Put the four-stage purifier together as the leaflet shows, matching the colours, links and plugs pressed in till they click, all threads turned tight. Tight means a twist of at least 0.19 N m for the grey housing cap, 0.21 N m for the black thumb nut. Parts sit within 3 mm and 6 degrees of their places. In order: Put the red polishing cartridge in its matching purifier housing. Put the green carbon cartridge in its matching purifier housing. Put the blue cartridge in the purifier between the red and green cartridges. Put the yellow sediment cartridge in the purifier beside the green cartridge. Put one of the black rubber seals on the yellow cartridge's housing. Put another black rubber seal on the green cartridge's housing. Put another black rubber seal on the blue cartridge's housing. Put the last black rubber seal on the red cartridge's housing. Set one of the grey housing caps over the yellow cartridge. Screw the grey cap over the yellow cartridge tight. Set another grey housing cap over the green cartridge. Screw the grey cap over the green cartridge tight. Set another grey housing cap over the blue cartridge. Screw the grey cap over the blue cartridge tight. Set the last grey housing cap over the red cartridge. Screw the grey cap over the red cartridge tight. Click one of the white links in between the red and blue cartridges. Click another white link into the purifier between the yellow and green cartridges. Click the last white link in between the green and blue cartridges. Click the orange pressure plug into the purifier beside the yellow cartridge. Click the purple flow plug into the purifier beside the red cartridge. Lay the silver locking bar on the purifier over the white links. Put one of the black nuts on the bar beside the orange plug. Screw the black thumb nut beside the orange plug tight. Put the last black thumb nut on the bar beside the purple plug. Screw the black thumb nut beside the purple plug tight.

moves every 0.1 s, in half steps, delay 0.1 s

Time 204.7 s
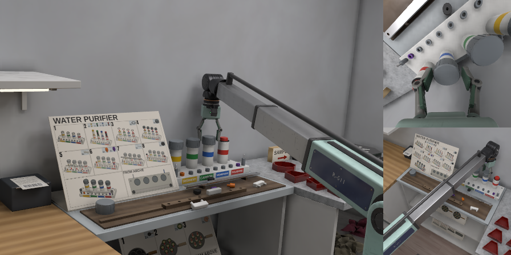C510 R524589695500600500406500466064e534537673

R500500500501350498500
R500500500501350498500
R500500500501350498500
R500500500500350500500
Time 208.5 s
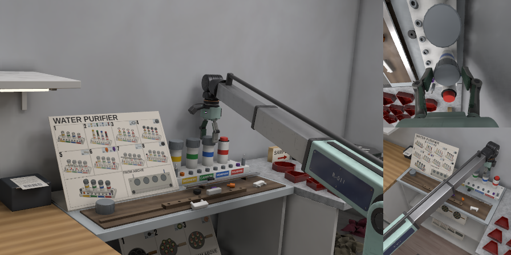C510 R524590695500600500437500578064e534538673

R502500501500370500500
R500500500500354500500
R500500500500350500500
R500500500500350500500
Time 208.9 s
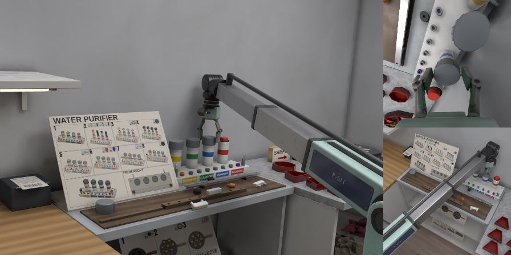C510 R524590695500600500402500518064e534538673

R500500500500350500500
R500500500500350500500
R500500500500350500500
R500500500500352500500
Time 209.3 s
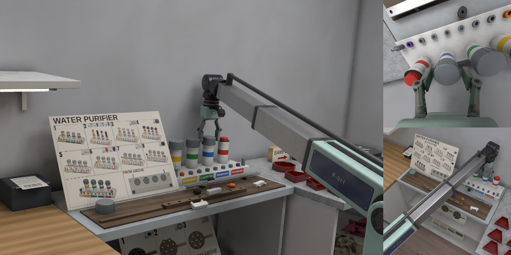C510 R524590695500600500422500437064e534538673

R500500500500352500500
R500500500500350500500
R500500500500350500500
R500500500500350500500
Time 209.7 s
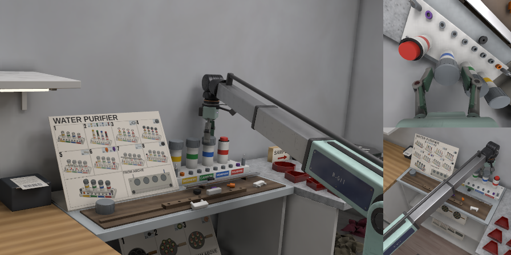C510 R524590695500600500485500401064e534538673

R500500500500350500500
R500500500500358500500
R500500500500398500500
R500500500500444500500
